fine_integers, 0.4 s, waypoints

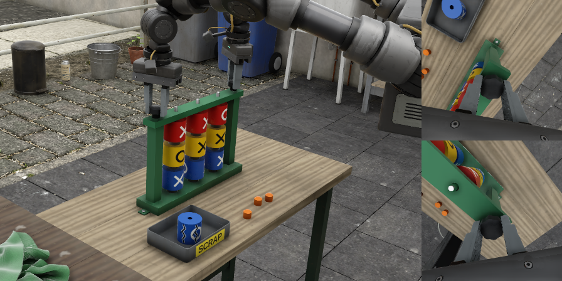R 561 -42 279, 0 0 -100, 66 -75 0, 29. L 656 273 277, 0 0 -100, 100 3 0, 29. Base. Camera 56 1536 783, 31 -87 -38, -93 -36 6
56130,-4196,27877,29395,11080,27,2929,65567,27310,27686,21912,22507,14,2930,0,0,0

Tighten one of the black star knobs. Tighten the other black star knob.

56077,-4229,27889,31249,-3168,22,1829,65640,27401,27734,29620,10441,7,1829,-13,1,0
